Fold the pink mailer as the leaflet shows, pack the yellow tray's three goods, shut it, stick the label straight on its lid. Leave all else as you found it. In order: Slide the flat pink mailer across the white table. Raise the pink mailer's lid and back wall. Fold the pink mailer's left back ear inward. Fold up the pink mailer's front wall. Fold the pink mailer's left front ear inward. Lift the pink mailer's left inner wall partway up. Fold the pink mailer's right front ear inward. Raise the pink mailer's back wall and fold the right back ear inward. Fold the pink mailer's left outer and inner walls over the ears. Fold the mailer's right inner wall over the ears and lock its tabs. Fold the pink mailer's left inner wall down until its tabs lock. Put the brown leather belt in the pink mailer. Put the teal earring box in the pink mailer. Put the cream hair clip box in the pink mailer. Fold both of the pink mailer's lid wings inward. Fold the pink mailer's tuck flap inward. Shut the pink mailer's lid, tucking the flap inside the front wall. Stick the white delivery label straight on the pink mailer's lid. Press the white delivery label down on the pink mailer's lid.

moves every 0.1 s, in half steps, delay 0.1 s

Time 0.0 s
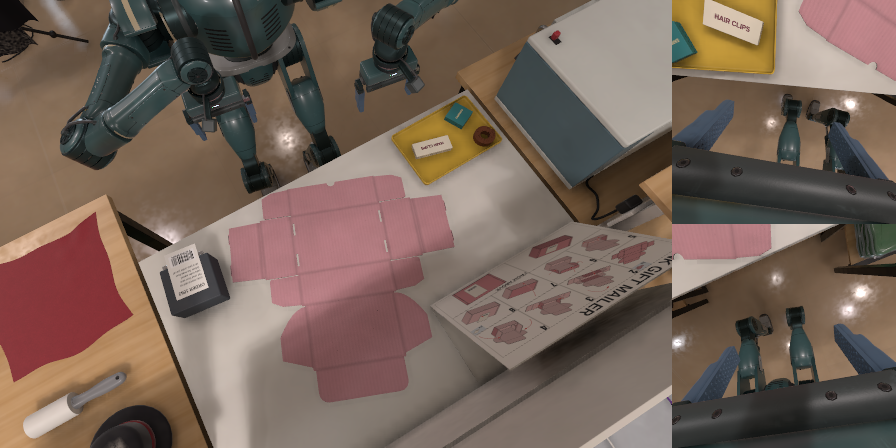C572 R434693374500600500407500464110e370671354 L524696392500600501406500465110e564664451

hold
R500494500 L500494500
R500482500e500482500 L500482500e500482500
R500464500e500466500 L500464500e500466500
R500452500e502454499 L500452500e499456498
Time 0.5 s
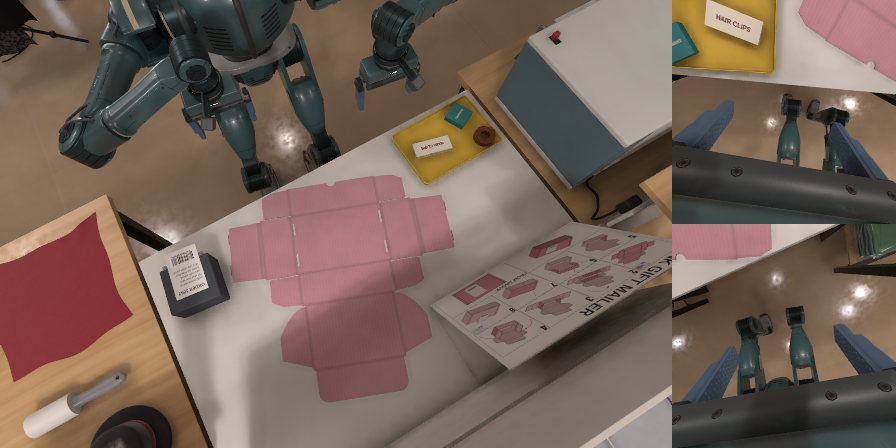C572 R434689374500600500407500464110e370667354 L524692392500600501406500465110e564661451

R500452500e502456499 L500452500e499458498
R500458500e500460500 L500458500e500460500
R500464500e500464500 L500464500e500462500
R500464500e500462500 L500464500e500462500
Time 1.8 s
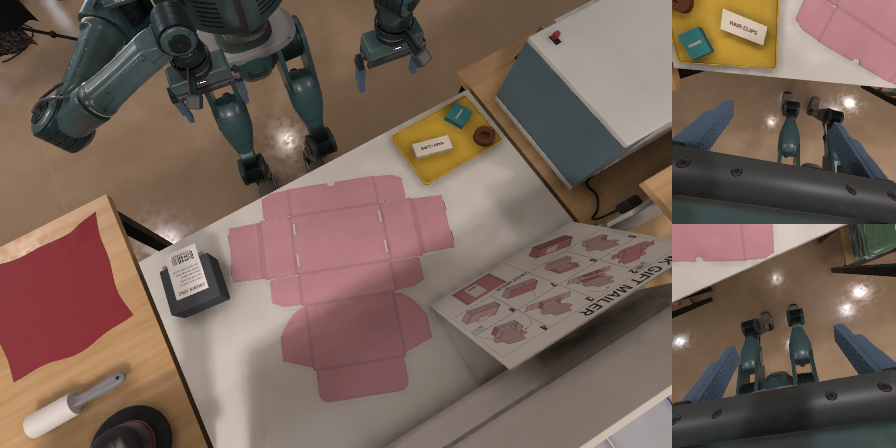C572 R434675374500600500407500464110e370652354 L524678392500600501406500465110e564646451

B508486518
B513477527
B516473532
B516472534
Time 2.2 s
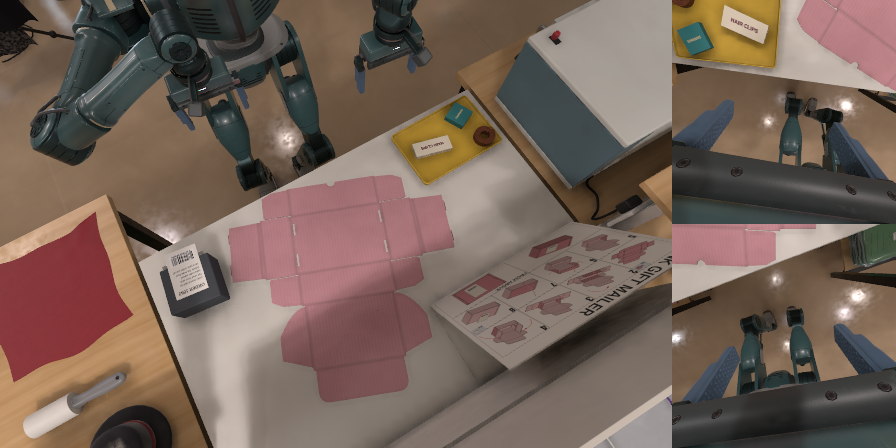C572 R434675367499600500409500458110e372652342 L523677391500600500409500458110e559646453

B514476530
B510483521
B505493509
hold
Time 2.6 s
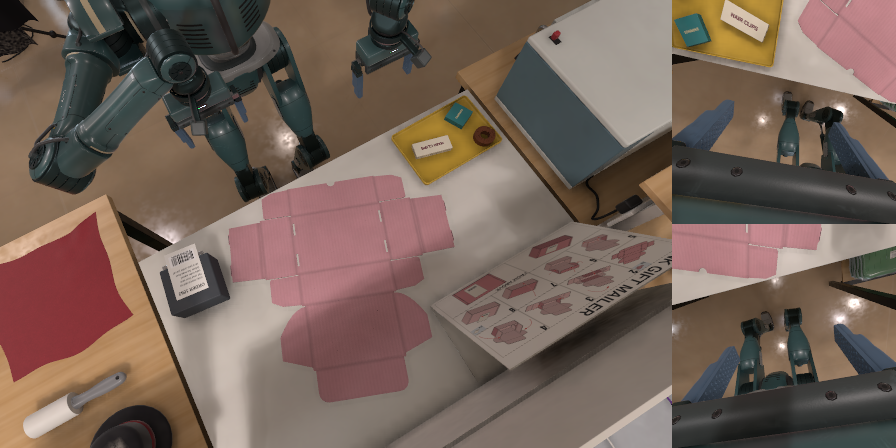C572 R434675360500600501412500452110e374652332 L522678390500600501412500453110e554646454

hold
hold
hold
hold
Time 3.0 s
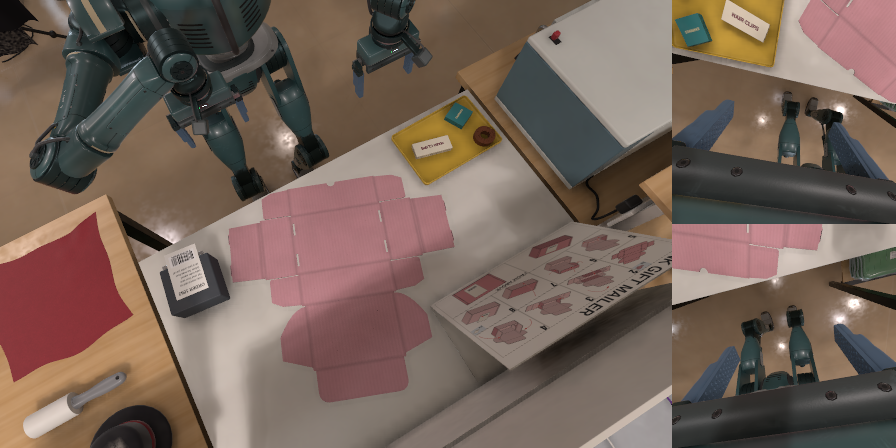C572 R435675361499600500412500452110e375652332 L522678391500600501412500453110e554646454

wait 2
R501500502
R502502506504502499500
R507506515509504498500e497500500
R510508522514508499500e494496499
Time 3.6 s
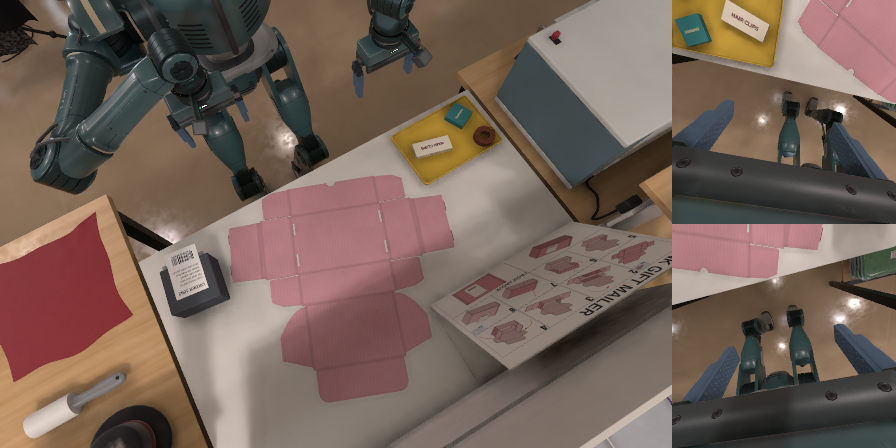C572 R435675362500600502412501453110e374653332 L522677391500600501412500453110e554646454

R512508531519510498500e501494502
R516510539524514498500e501498502
R521510548530518499500e500500500
R523508554536524499500e498496501
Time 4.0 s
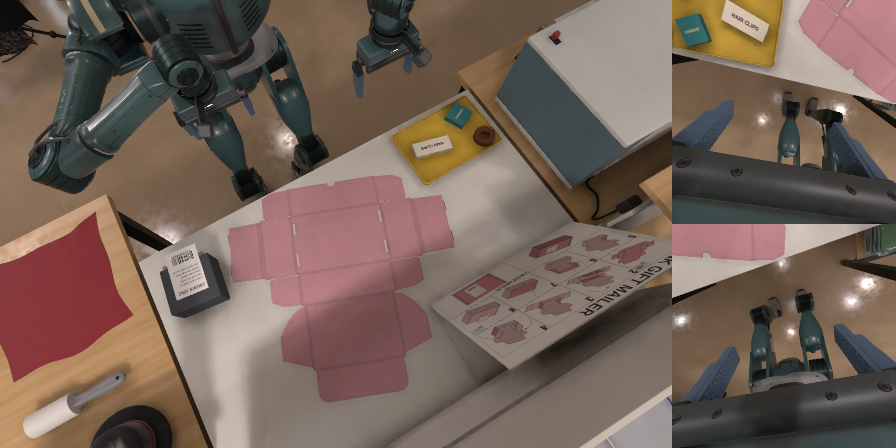C572 R439678370502598520407509463110e374652332 L522678391500600501412500453110e554646454

R526502561540528501500e497498500
R530500566545534505500e497498500
R534494567549538506500e498494501
R539486567554544510500e493494501
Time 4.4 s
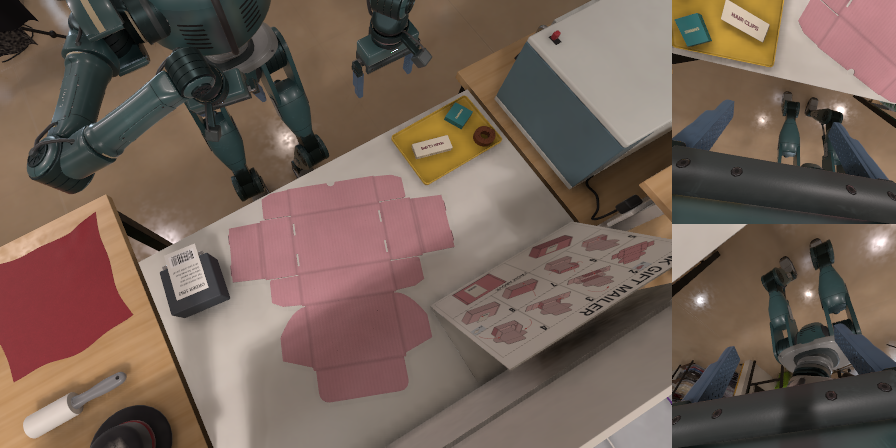C572 R444678382507590544402514486110e374651332 L522677391500600501412500453110e554646454

R546478563559550516500e494498499
R554468554563556521500e494496499
R563466542564562525500e498498501
R574462527569568531500e496496501
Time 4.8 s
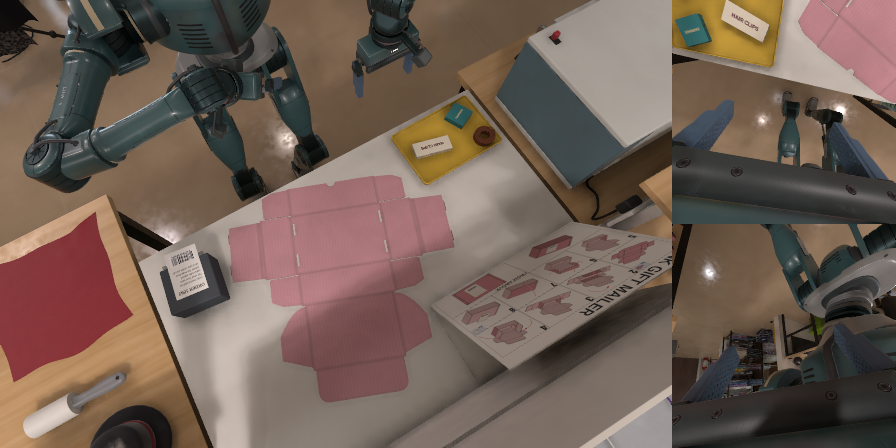C572 R454673394519566573403499526110e374650332 L522677391500600501412500453110e554646454

R583462507573572536500e496496501
R590466484574576540500e493492501
R596476456577582543500e487496500
R597490429578584545500e487498500
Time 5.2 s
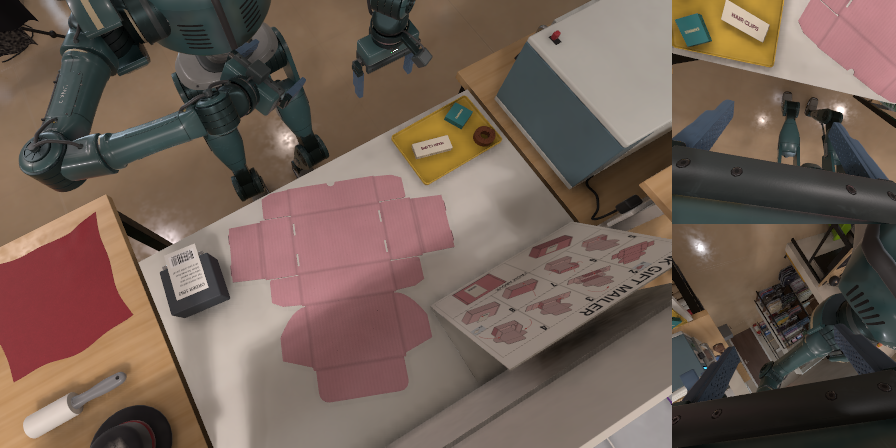C572 R474665393553530580441445560110e373648333 L522677391500600500412500453110e554646454

R594508403579586549500e493498501
R585530379580588551500e493496501
R569552356580594551500
R552558339579596547500
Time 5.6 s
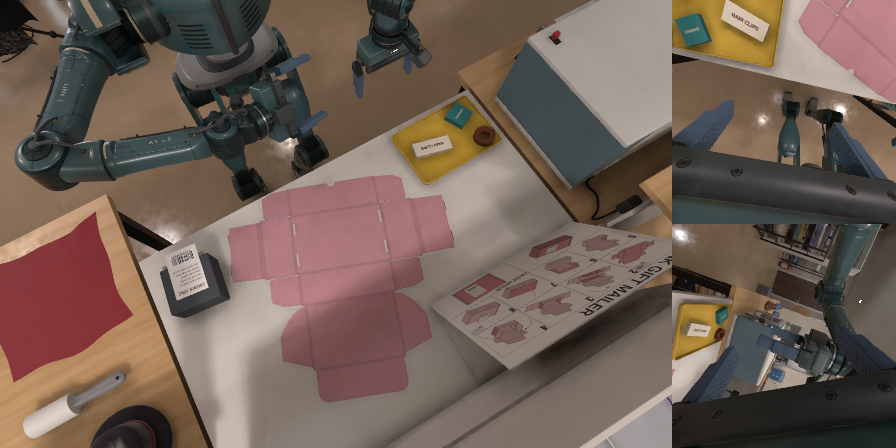C572 R492671369586518547502406533110e372648333 L522678391500600501412500453110e554646454

R542532329587598537500
R531512323594600527500
R510510329594598517500
R488520337593598512500e506494501
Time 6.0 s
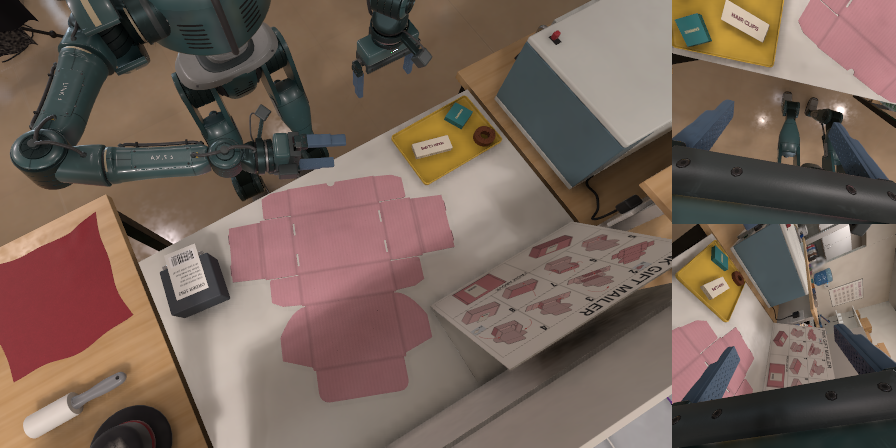C572 R498676334597525495521411459110e372647333 L522677391500600500412500453110e554646454

R467530352589598508500e506490501
R450536368585596503500e506490501
R438542388577592499500e506492501
R427546407571590499500e506492501
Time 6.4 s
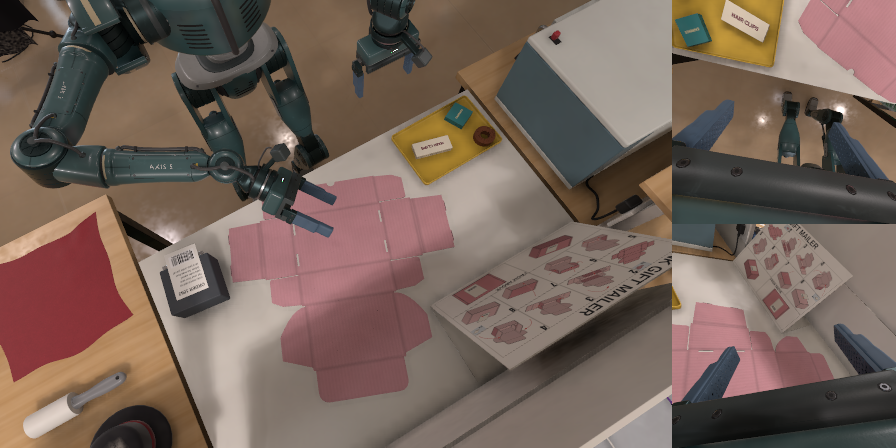C572 R488683306577545454477453415110e373645333 L522677391500600500412500453110e554646454

R423546428564586499500e506494501
R421542448556580499500e506494501
R423540465548576499500e506494501
R425536478544570500500e506494501
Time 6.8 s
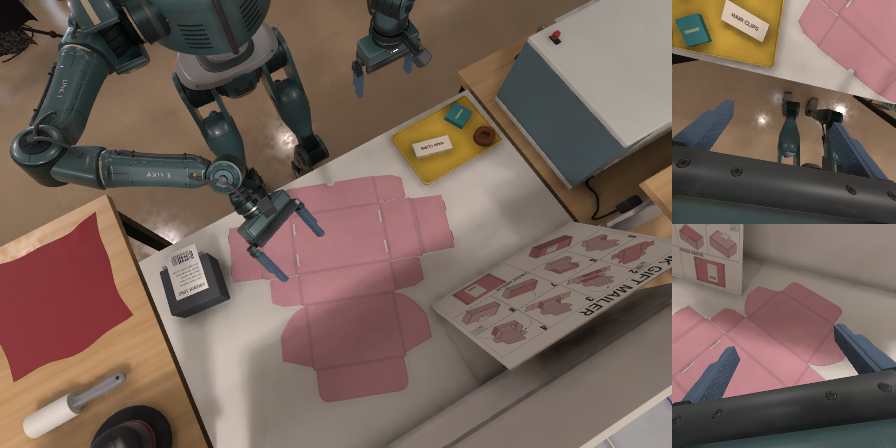C572 R474692295550564442434485427110e374644333 L522678391500600501412500453110e554646454

R431530489537564501500e506494501
R438524496531556503500e506494501
R446520503525550503500e506496501
R455514505521540504500e503498500
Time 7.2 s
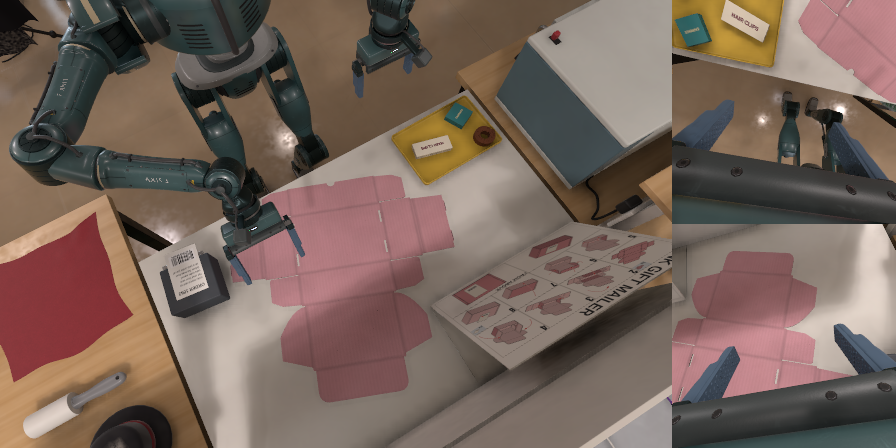C572 R459698293520581445406499465110e374643333 L522678391500600501412500453110e554646454

R464512506518534503500e503498500
R473508504513526503500e503496500
R481506505507518502500
R490502503504508502500
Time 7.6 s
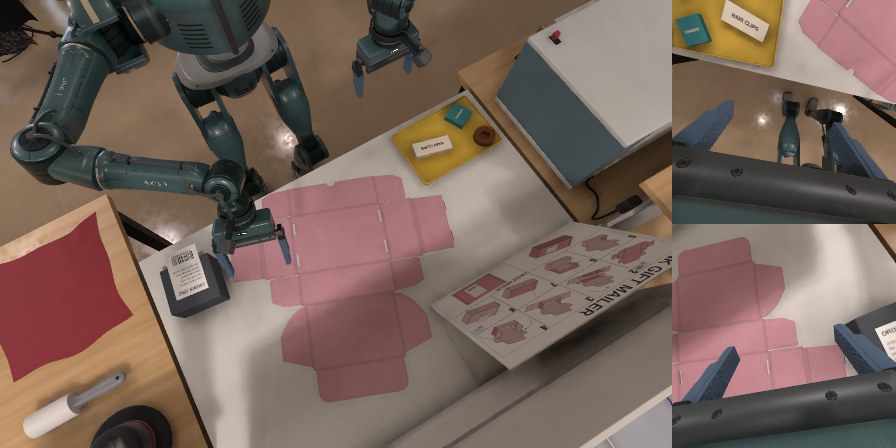C572 R453700294509586450402500483110e375642333 L522677391500600501412500453110e554646454

R496500501
hold
hold
hold
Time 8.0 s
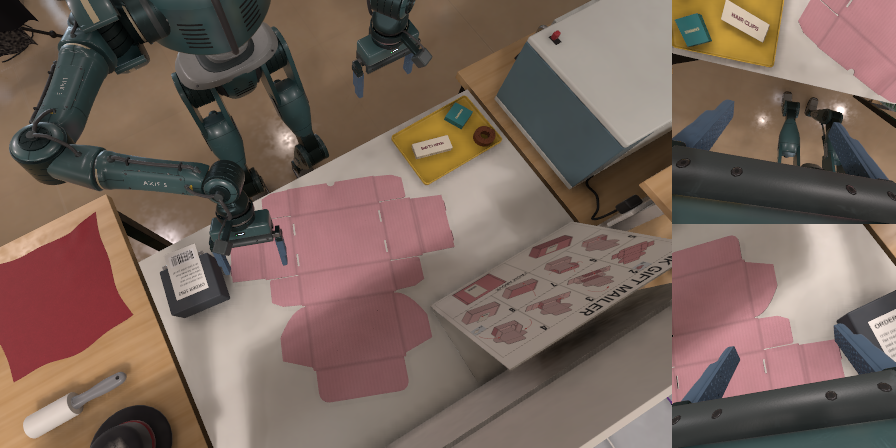C572 R452700294508587451401500485110e375642333 L522677391500600501412500453110e554646454

hold
L493502498501498504500
L483504495500496510500
L472506491498492517500
L461506490499488524500
R500502500500502500500 L450504486501482533500e501504502
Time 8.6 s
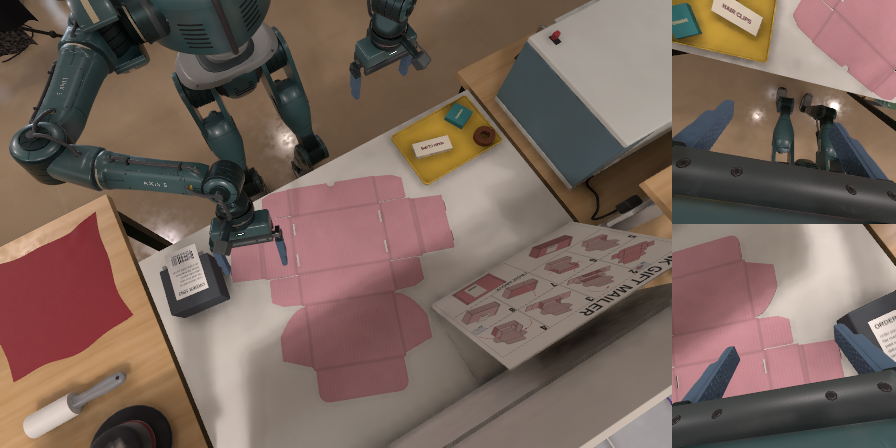C572 R452700294508587451401500485110e375642333 L517679389489599500415490448110e554647453

L441500484503478542500e500504500
R500500500500500500500 L432494480505474547500e500510497
L424488477507468553500e500512497
L420476472512462560500e500512497
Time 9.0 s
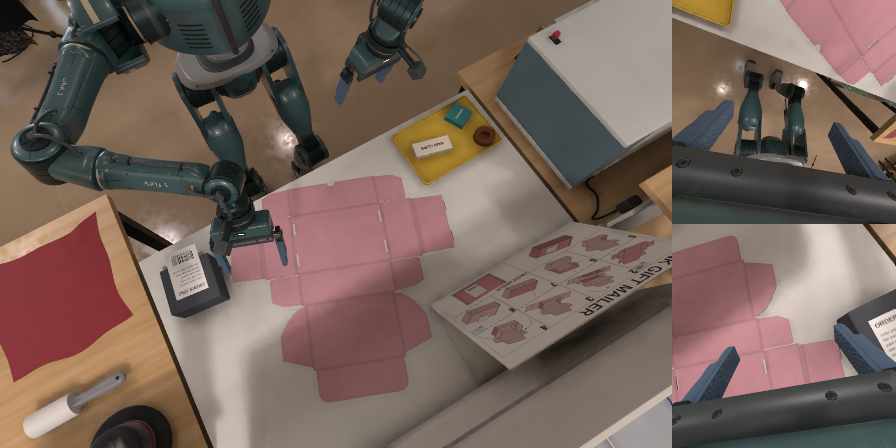C572 R452700294507587451401500485110e375642333 L503678385458591498434467433110e554649453

L420462465519456567500e500512497
L426448457522452572500e500518497
L437434445529446577500e499520496
Re500502500 L453422435538442582500e500518497
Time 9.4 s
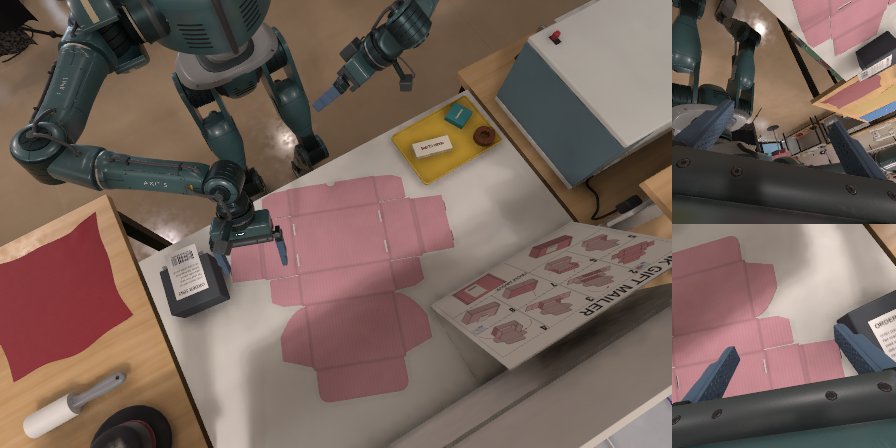C572 R452700294507587451401500485110e375642333 L488667376421560488482459411110e554652452

L474414423548440587500e500518497
L499414413555440592500e499522496
R500500500 L527418400561440597500e500522500
L559432392568440599500e499524498
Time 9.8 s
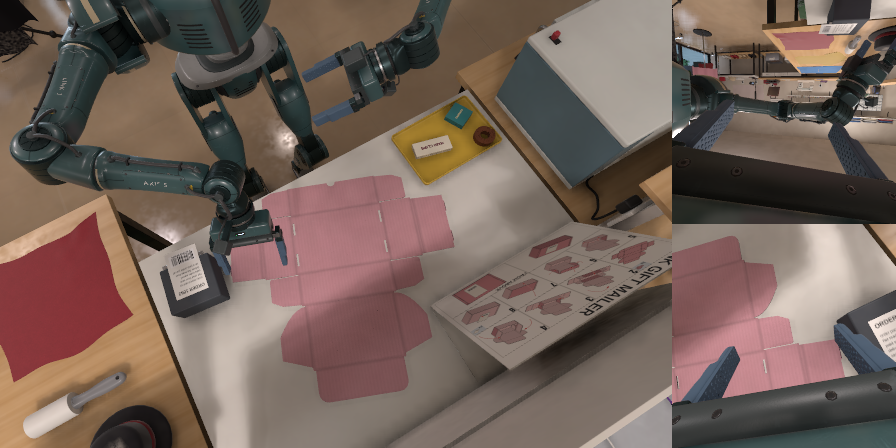C572 R452700294508587451401500485110e375642333 L486652361407517467533495406110e554656451

L587452388573442603500e499524498
L611476386576444606500e499522498
L625508391577446607500e498520494
L612534393581452606500e496510483
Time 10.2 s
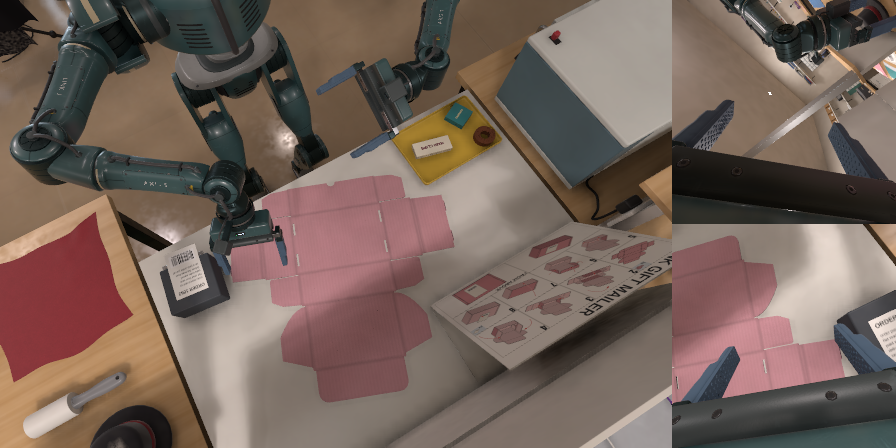C572 R452700295508587451401500485110e375643333 L505644338431482430542569441110e554660450

L585556405582458601500
L567574417581460596500
L559592434580460595500
L553606451576458590500
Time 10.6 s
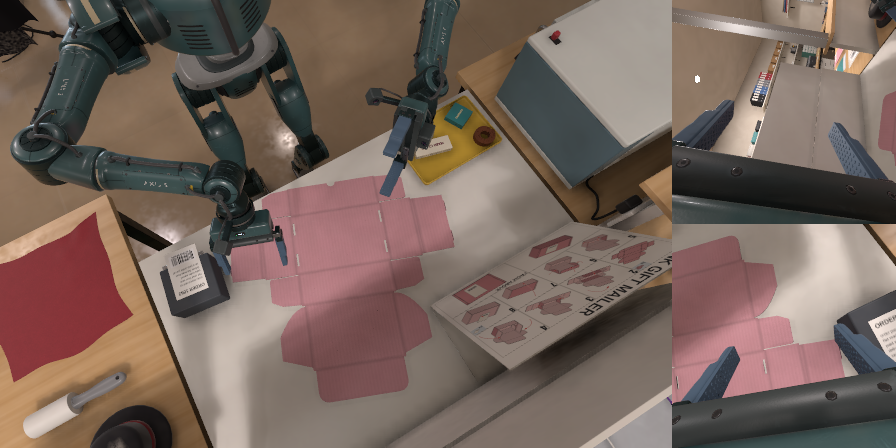C572 R452700294508587451401500485110e375643333 L522657319468494406486599499110e552658444

L546614471574454584500
L538616490570452577500e493484475
L529614507565452571500e493480475
L522608521559450563500e494482477
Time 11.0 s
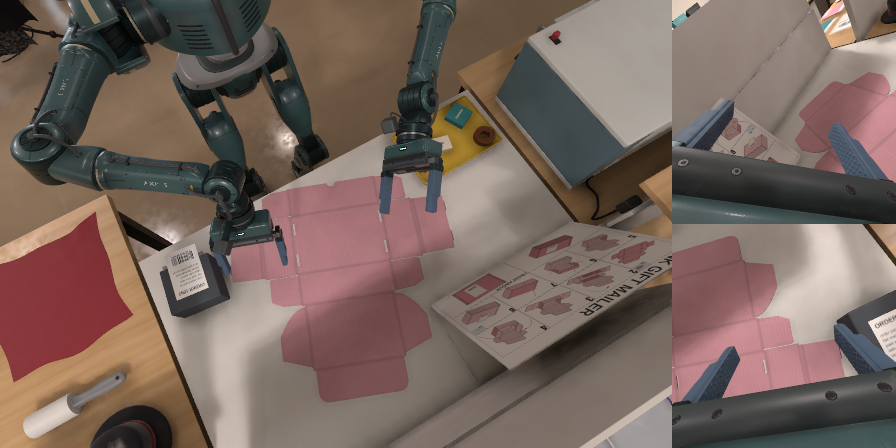C572 R452700294507587451401500485110e375642333 L531680314492532406428564528110e551655439

Re500502500 L515600531557450554500e492484478
L510588541552452548500e491484479
L507576546547456539500e492484481
L504566546542460533500e493488485
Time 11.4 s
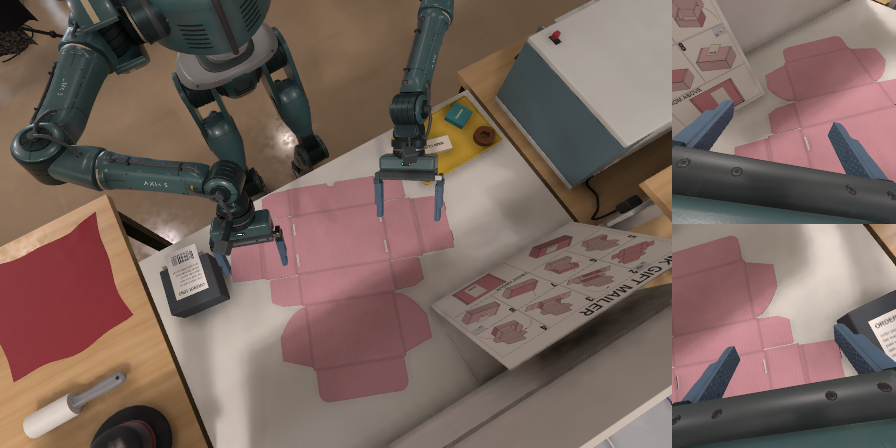C572 R452700294507587451401500485110e375642333 L535702323505568427402518511110e549652435

L500552544536466525500e493486485
L499542540529470520500e495488491
L498530533524476514500
L499522527519482510500
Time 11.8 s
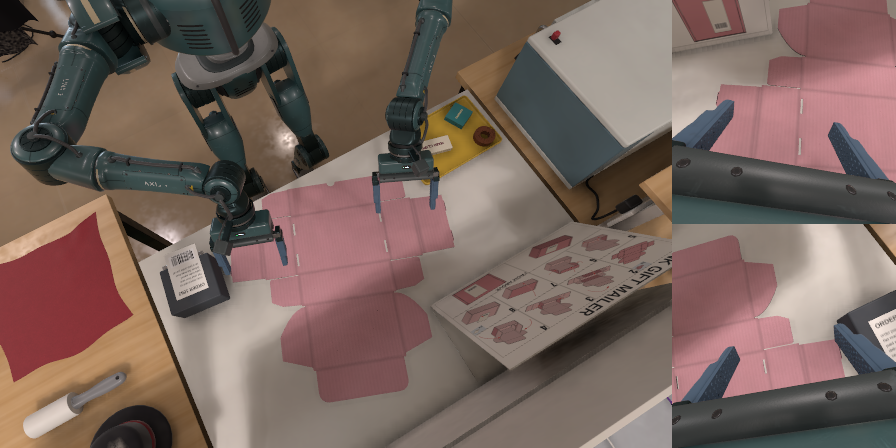C572 R452700294508587451401500485110e375642333 L535711331507583445400503490110e548650432

L498514517512488508500
L499506508505494503500
hold
L500500500
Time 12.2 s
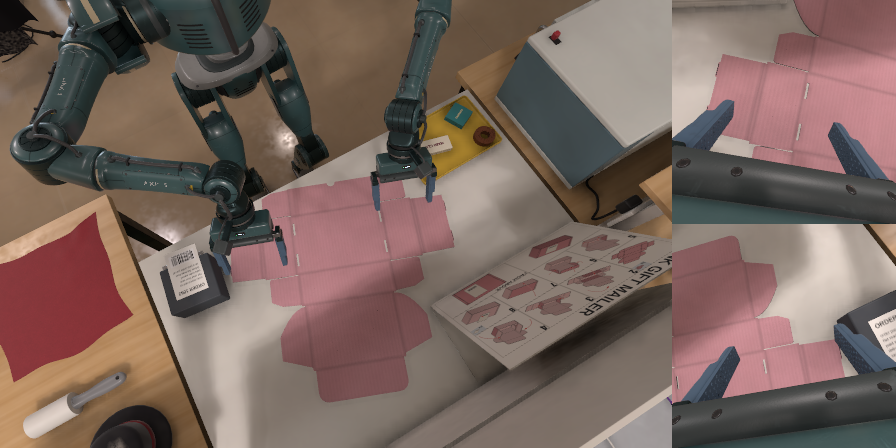C572 R452700294507587451401500485110e375642333 L534713334507587450401500485110e548650432

hold
hold
R495534494500500500460 L518520468500500500460
R490568488500500500460 L535538435500500500460
R486588483500500500460 L542552419501500502460
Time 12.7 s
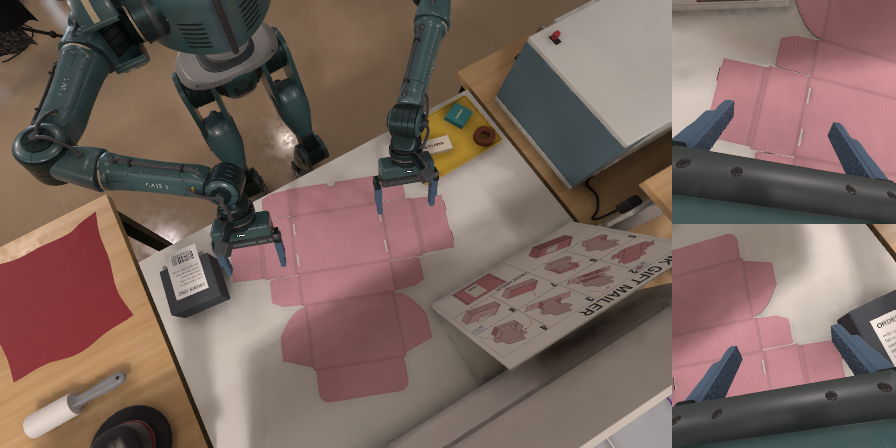C572 R451707294507587451401500485095e374646333 L538716327508587451401500485100e545653427

R486584483500500500460e499536498 L544548421500500500460e451536427
R487576487500500500460e499530498 L542544427500500500460
R491570489500500500460e503530497 L538538433499500498460
R491572489500500500460 L532548441497500497460
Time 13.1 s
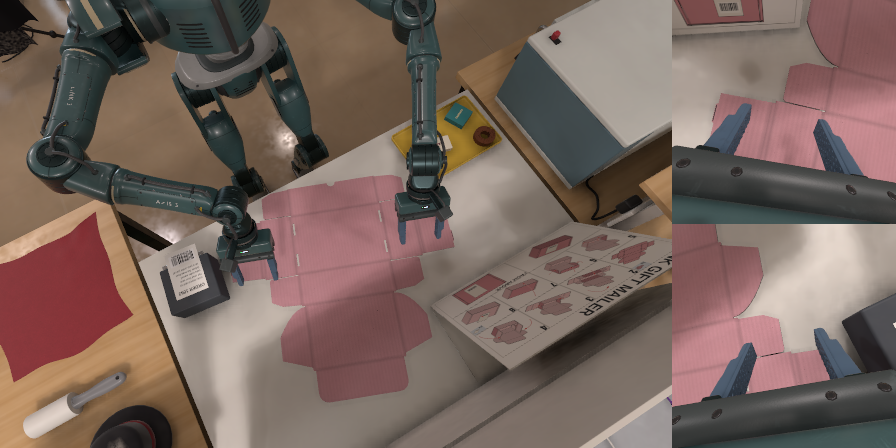C572 R448725290507587451401500485054e375653332 L547726310507587451401500485060e534661411

R494576489500500500460 L525564451491498495460
R495568491499500498460 L519564466489498493460
R499548498499500498460 L511548486493498495460
R500526503e506508501 L503526497497498497463
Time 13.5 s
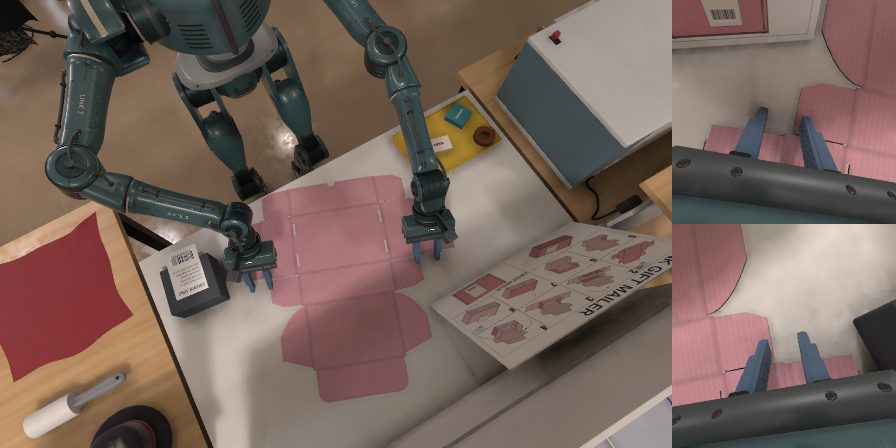C572 R447737289508587450401500485023e376661333 L550735304510584446401502485029e521671403

R501518504 L502528506499498498500
R501516502 L506532508
hold
R510516502 L515532509
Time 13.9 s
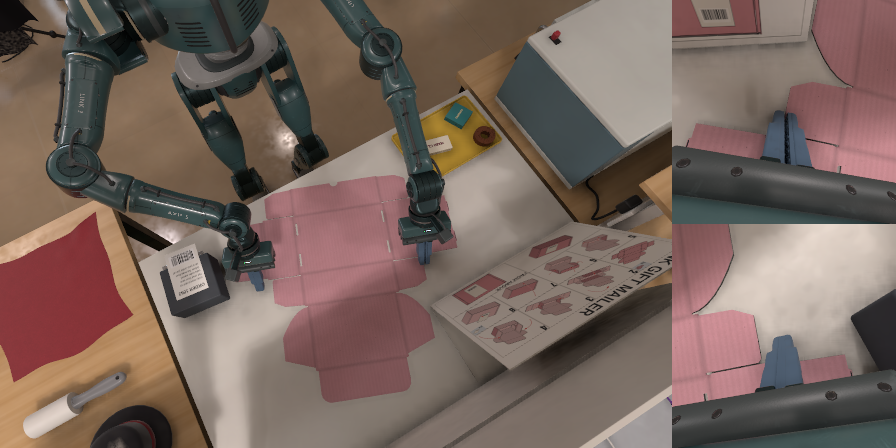C572 R445738289507586449401500486000e376661333 L548735304510582444401501484000e521672403

hold
hold
R510502502 L508506506
R508490504504500502500 L504486505
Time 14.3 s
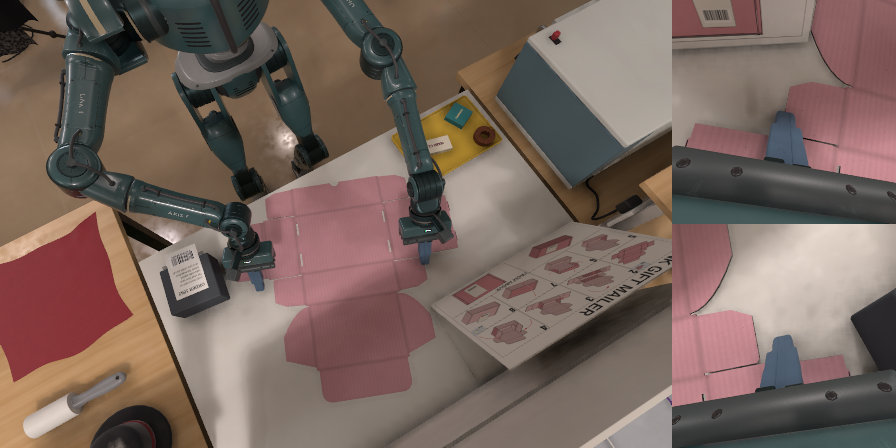C572 R446738289507586450401499486000e376661333 L549735304510583445401502484000e523672404

R518488509501504507500 L509486505
R520490512499510514500 L515492509
R517502512499510514500 L512508508
R509508508497508513500 L505516506
